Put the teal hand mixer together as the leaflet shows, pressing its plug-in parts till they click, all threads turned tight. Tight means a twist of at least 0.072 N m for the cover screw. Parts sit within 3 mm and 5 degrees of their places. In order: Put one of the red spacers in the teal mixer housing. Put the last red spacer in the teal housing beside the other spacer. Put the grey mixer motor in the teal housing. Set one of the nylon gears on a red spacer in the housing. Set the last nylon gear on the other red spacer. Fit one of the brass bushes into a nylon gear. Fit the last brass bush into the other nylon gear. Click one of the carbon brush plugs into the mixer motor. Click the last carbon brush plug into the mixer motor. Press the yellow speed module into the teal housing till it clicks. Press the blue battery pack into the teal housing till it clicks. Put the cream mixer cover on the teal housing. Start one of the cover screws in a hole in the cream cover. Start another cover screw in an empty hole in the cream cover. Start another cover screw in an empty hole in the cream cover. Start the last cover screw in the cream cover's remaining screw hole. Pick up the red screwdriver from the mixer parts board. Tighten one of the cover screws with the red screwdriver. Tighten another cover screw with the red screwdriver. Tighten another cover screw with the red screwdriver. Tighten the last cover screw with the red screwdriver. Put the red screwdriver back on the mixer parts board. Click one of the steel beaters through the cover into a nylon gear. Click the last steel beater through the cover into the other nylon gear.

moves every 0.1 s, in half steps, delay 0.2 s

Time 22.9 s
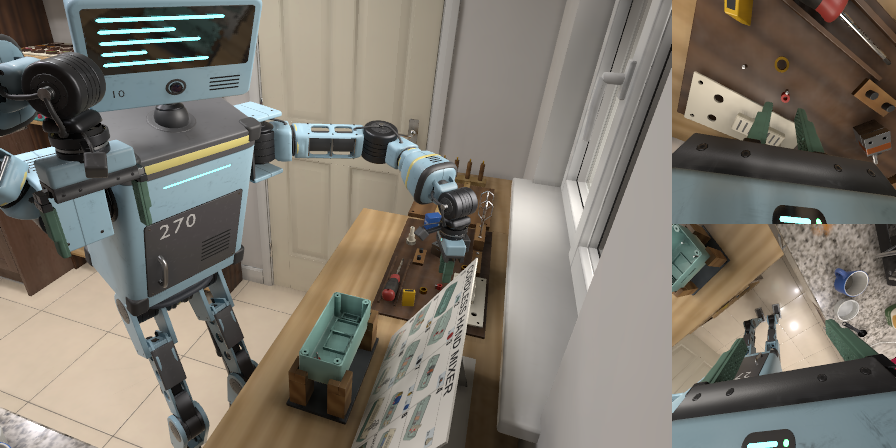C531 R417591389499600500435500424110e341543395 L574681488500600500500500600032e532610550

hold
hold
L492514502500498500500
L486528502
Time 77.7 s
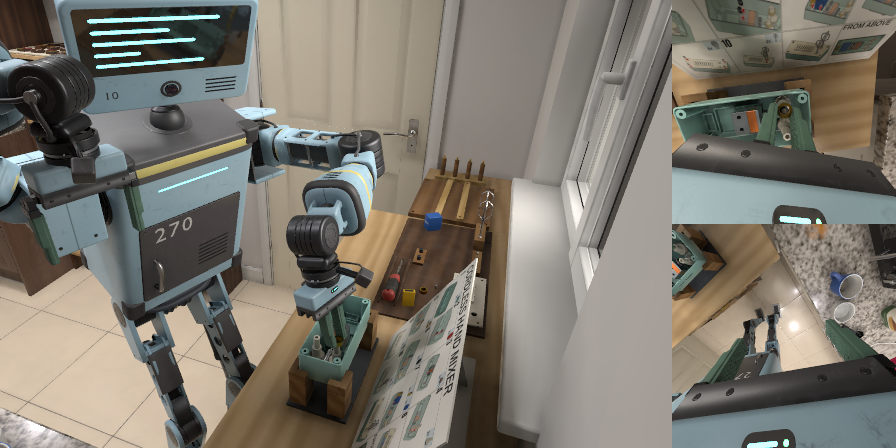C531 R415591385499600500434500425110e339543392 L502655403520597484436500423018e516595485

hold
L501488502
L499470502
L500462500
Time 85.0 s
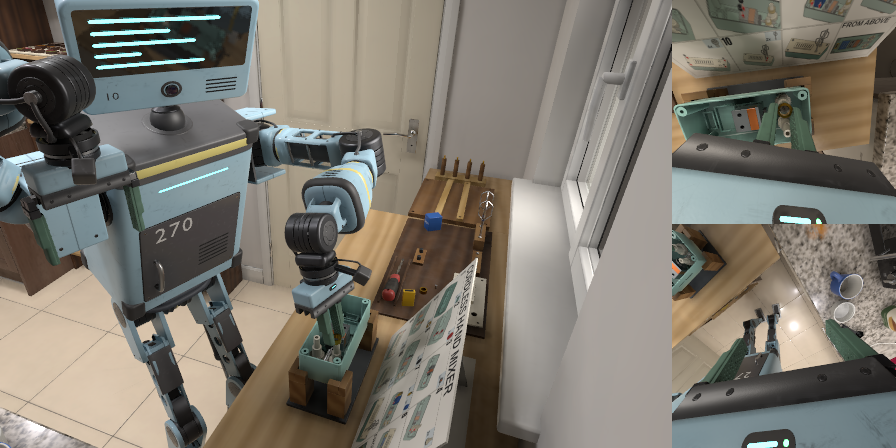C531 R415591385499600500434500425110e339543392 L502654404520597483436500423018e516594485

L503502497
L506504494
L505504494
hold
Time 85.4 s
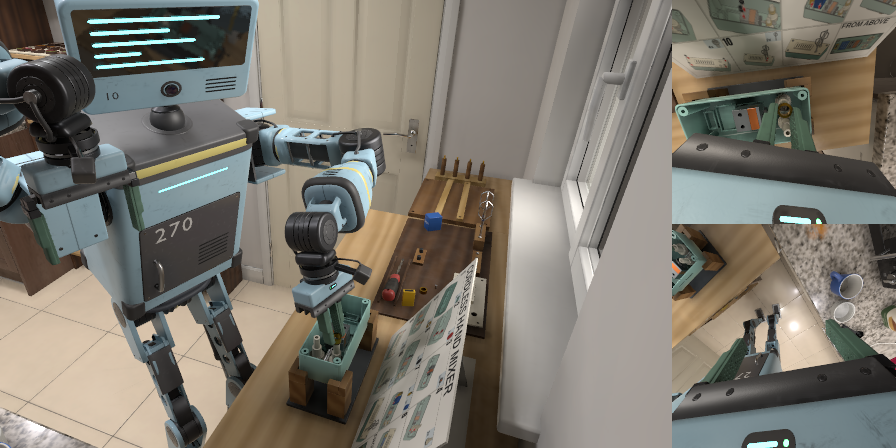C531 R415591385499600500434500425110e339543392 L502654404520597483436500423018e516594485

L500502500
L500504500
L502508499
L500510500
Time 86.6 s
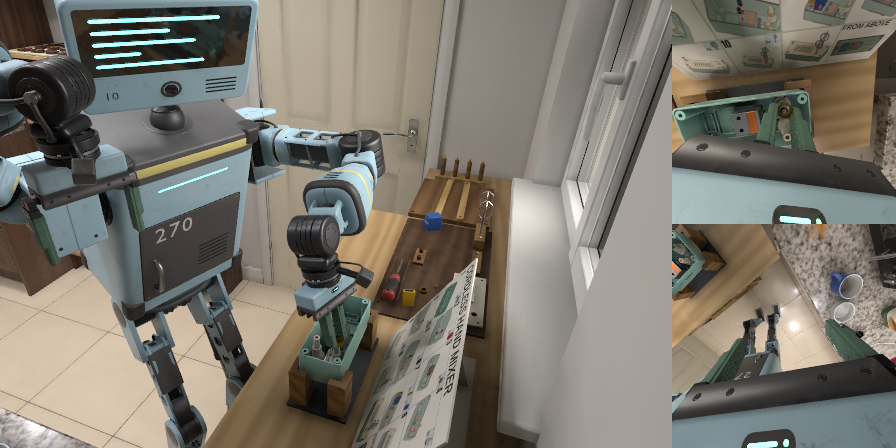C531 R415591385499600500434500425110e339543392 L503655403520597483436500423018e516595485

hold
L499502502
L496504507
hold
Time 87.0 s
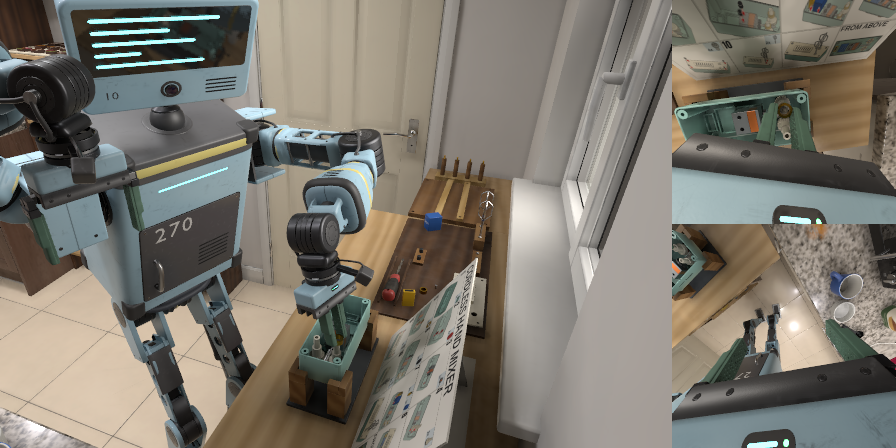C531 R415591385499600500434500425110e339543392 L502654403520597483436500423018e516594485

L499506502
L500508500
L500510500
L500508500
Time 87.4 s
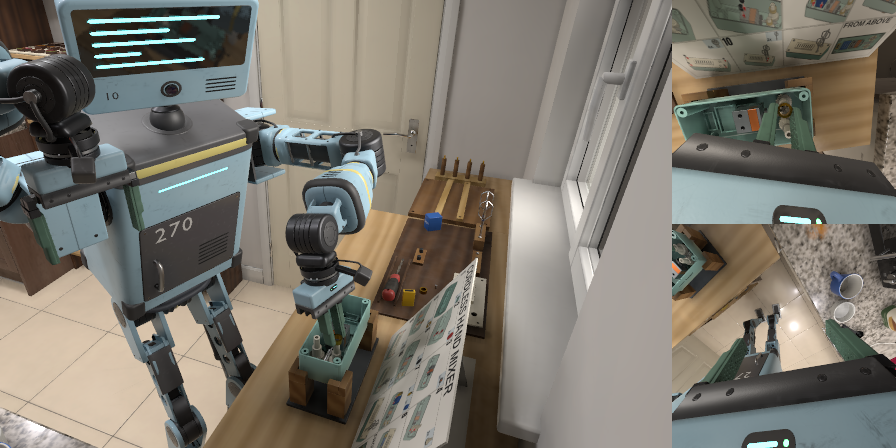C531 R415591385499600500434500425110e339543392 L502655404520597483436500423018e516595486

hold
hold
L500500500
L498492501
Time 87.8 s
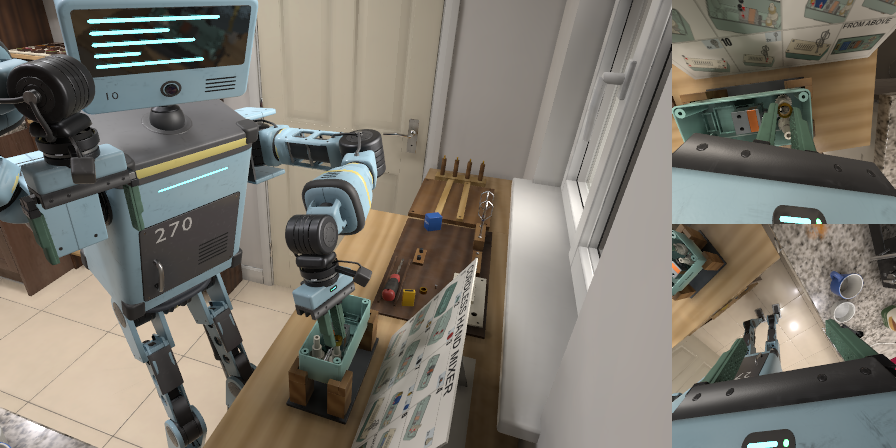C531 R415591385499600500434500425110e339543392 L502655404520596483436500423018e516595486

L500490500
hold
hold
hold
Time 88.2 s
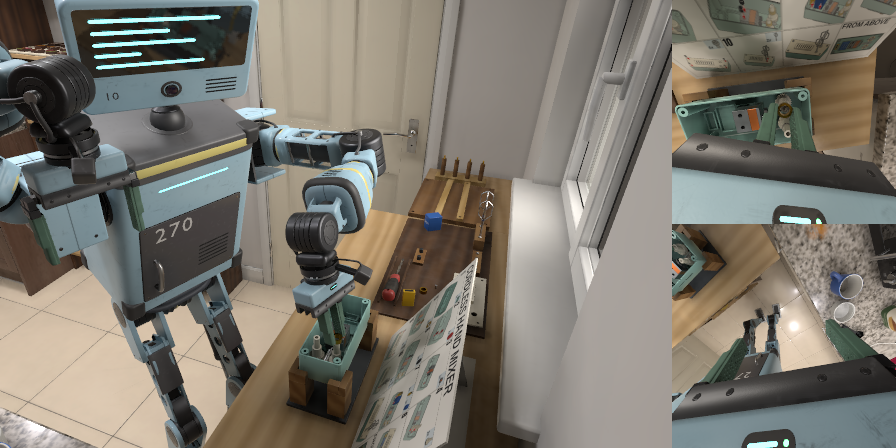C531 R415591385499600500434500425110e339543392 L502654404520597483436500423018e516594486

L498502499
L497504497
L497506497
L499506498
L500508500
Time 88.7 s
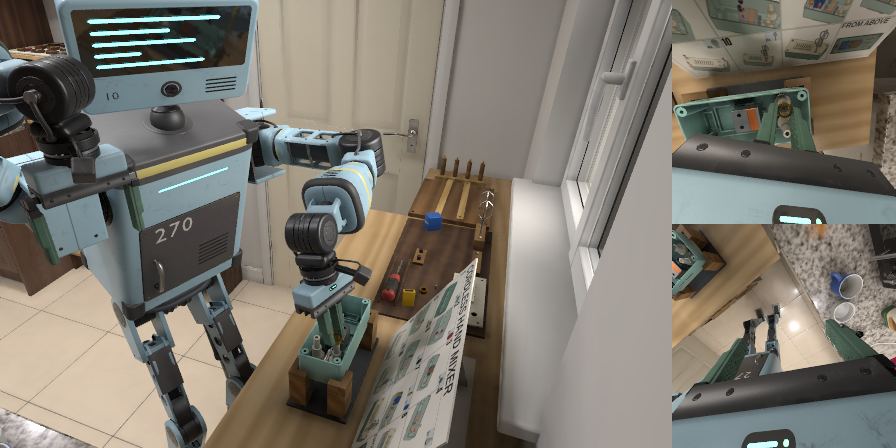C531 R415591385499600500434500425110e339543392 L502654404520597483436500423018e516595485

L500510500
hold
L499508502
hold
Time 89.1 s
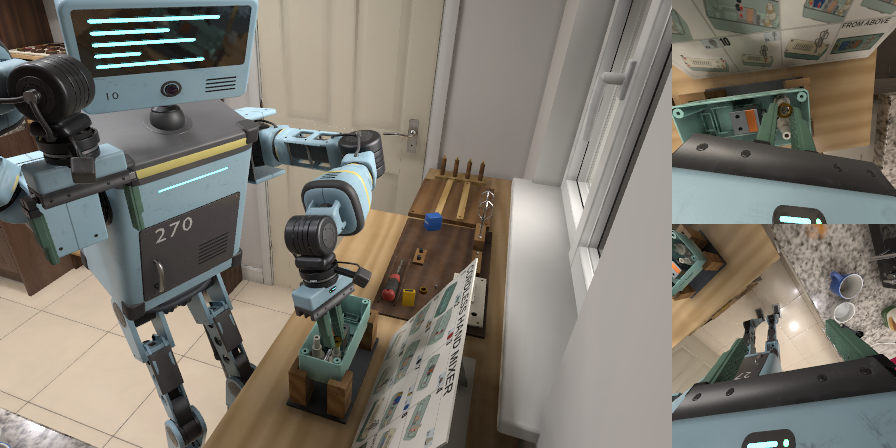C531 R415591385499600500434500425110e339543392 L502656403520596483436500423018e516595485

hold
L500500500
L500492500
L500490500
hold
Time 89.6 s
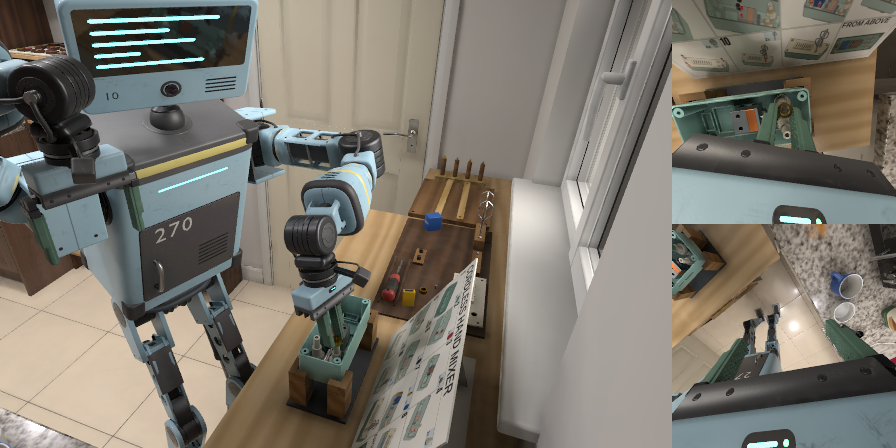C531 R415591385499600500434500425110e339543392 L502655403520596483436500423018e516595485

hold
hold
L504502499
L506504500
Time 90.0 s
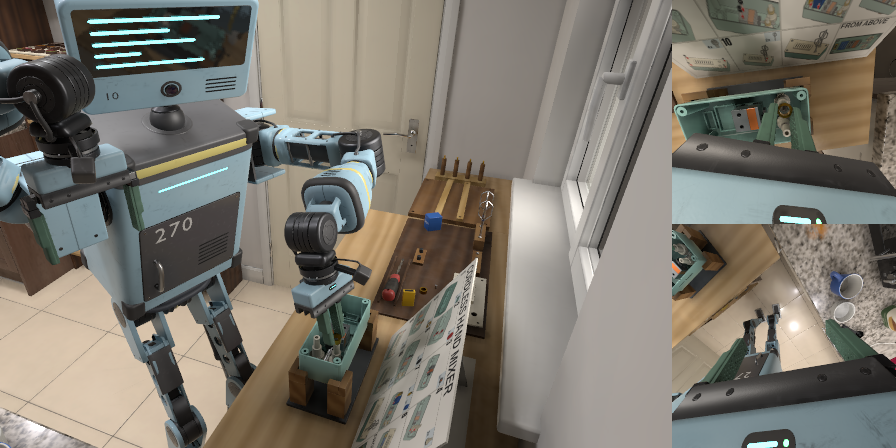C531 R415591385499600500434500425110e339543392 L501654404520597483436500423018e516594485

L506506500
L502506501
L500508500
L500510500
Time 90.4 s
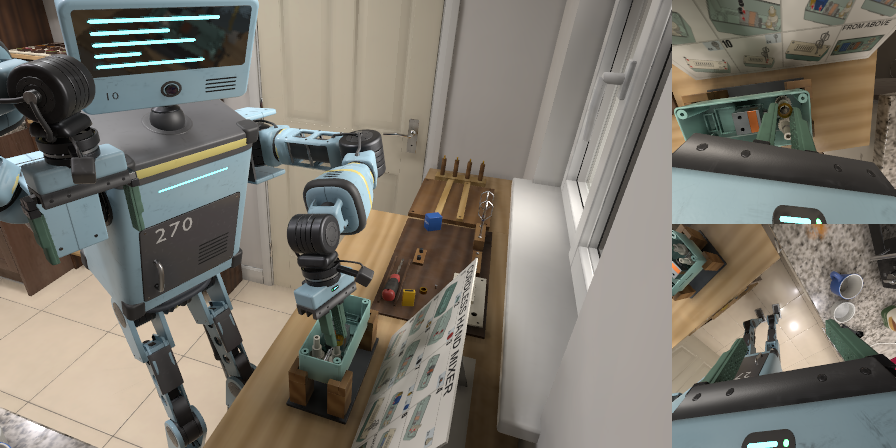C531 R415591385499600500434500425110e339543392 L503655403520597483436500423018e516595485

hold
hold
hold
L500498500
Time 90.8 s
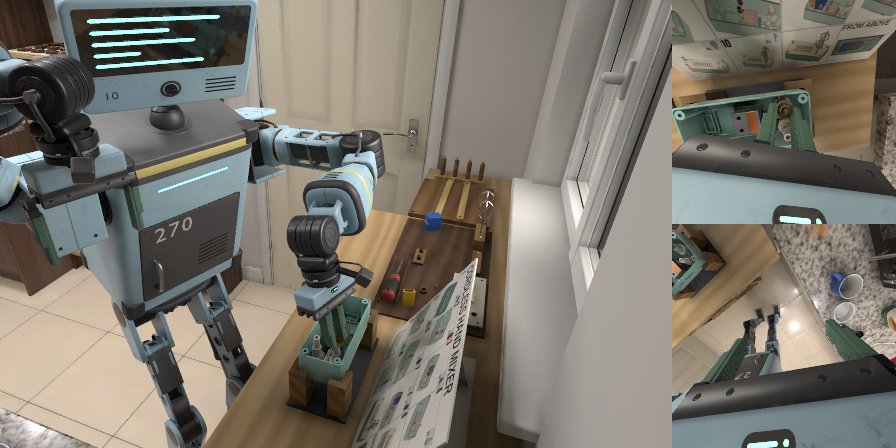C531 R415591385499600500434500425110e339543392 L502656403520596483436499423018e516595485

L501490502
L500490500
hold
hold
hold
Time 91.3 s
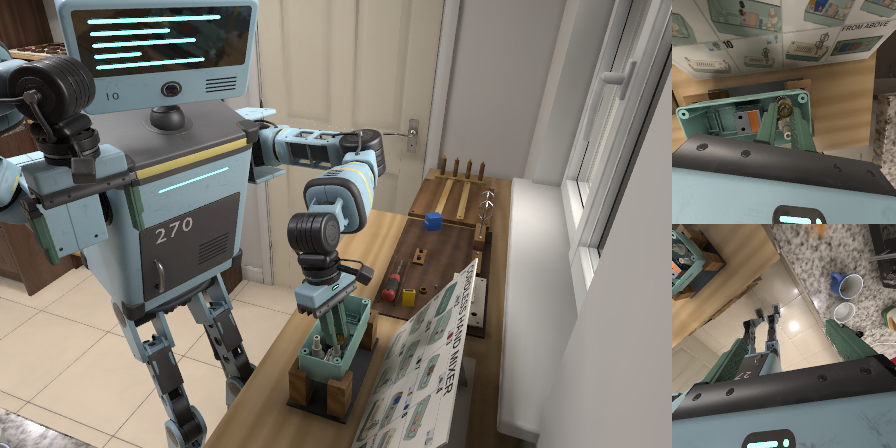C531 R415591385499600500434500425110e339543392 L503654403520597483436500423018e516595486

L498502499
L497504497
L497504497
L499506498
L500508500
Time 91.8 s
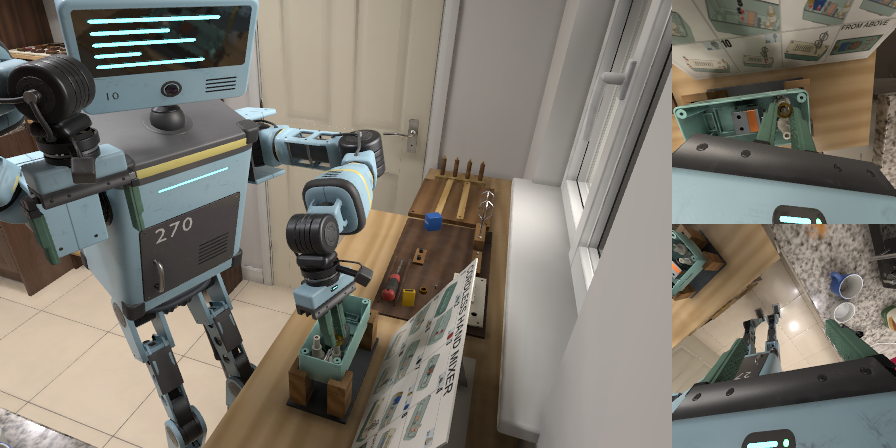C531 R415591385499600500434500425110e339543392 L502655403520597483436500423018e516595485

L500510500
hold
hold
L500498500e498492501
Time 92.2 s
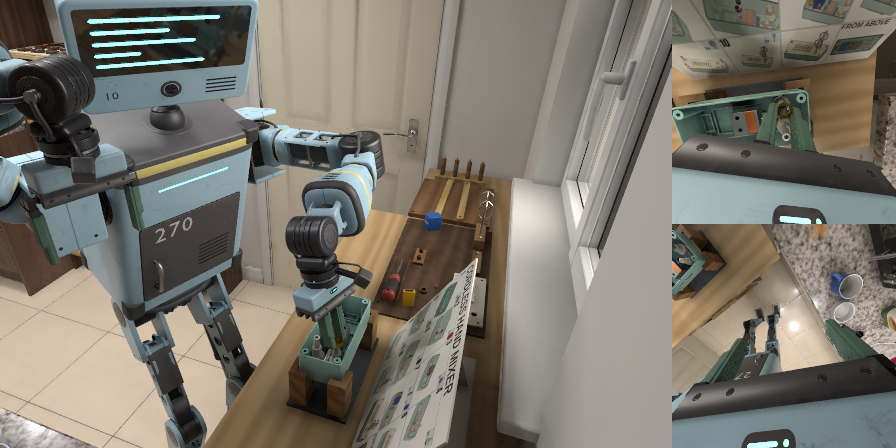C531 R415591385499600500434500425110e339543392 L502656403520596483436500423018e516595485

L500490500
hold
L501496502
hold
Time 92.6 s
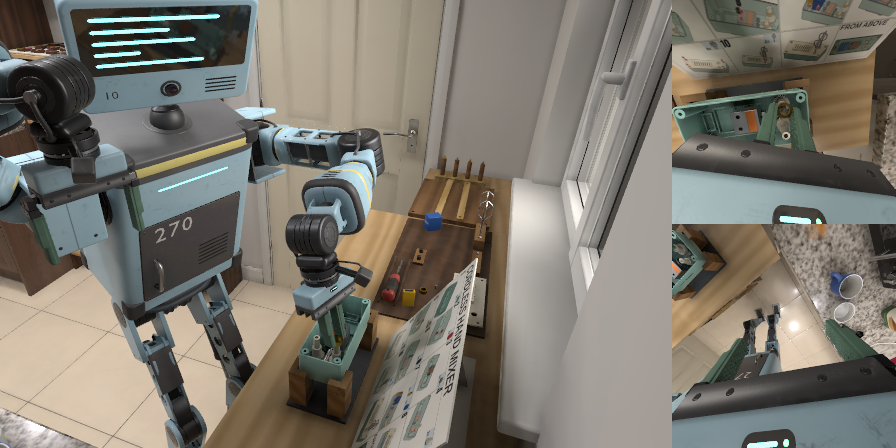C531 R415591385499600500434500425110e339543392 L502655403520597483436500423018e515594485

hold
L501502502
hold
L499502502
hold
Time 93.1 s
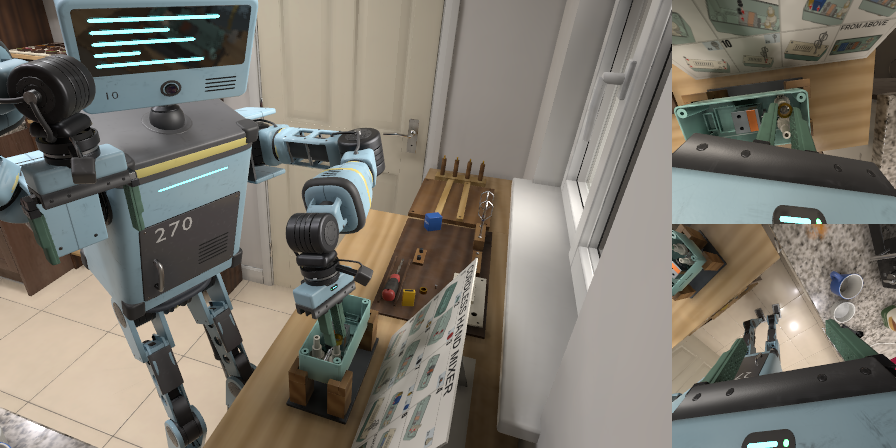C531 R415591385499600500434500425110e339543392 L502654403520597483436500423018e516594485

hold
hold
L500504500
L500508500
L500510500
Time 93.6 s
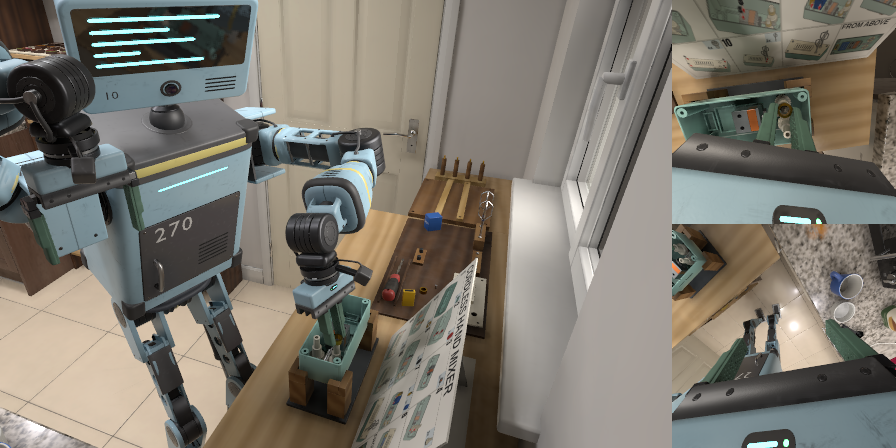C531 R415591385499600500434500425110e339543392 L502655404520597483436500423018e516594485

L500508500
hold
L500502500
hold
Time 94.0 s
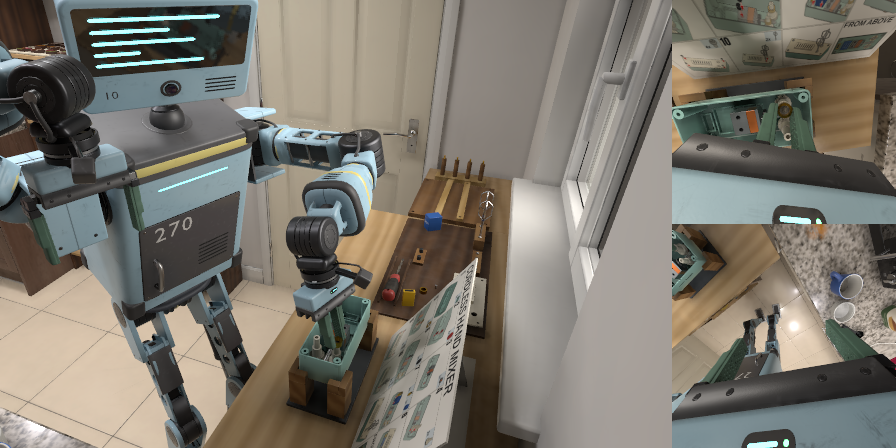C531 R415591385499600500434500425110e339543392 L502656404520597483436500423018e516595485

hold
L500510500
L500520500
L500526500
L500524500
